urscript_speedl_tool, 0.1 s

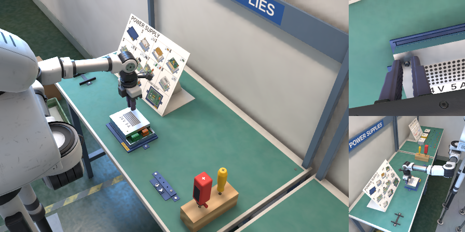R -176 1023 1110, 0 100 0, 58 0 -81, 14. Base. Camera 1094, 0 70 72, 100 0 0

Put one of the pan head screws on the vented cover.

speedl(in_tool([0.000, 0.000, 0.000, 0.00, 0.00, 0.00]), a=5)
rq_move(210)
set_base([0.000, 0.000, 0.00])
